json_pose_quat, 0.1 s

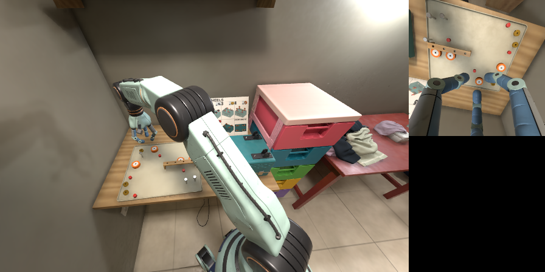R 604 95 275, -1 0 -100, 73 68 -1, 34, tips 0 -25 147, 22 12 146, -21 13 146. Base. Camera 38 160 757, 58 -44 -69, -60 -80 0
{"arm": {"position": [0.604, 0.095, 0.275], "rotation": [0.004, -0.401, -0.916, 0.003], "gripper": 0.034, "thumb": [0.000, -0.025, 0.147], "index": [0.022, 0.012, 0.146], "middle": [-0.021, 0.013, 0.146]}, "base": [0.000, 0.000, 0.000]}

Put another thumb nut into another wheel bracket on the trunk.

{"arm": {"position": [0.603, 0.095, 0.275], "rotation": [0.004, -0.401, -0.916, 0.002], "gripper": 0.033, "index": [0.021, 0.012, 0.147], "middle": [-0.021, 0.013, 0.147]}, "base": [0.003, 0.000, 0.000]}
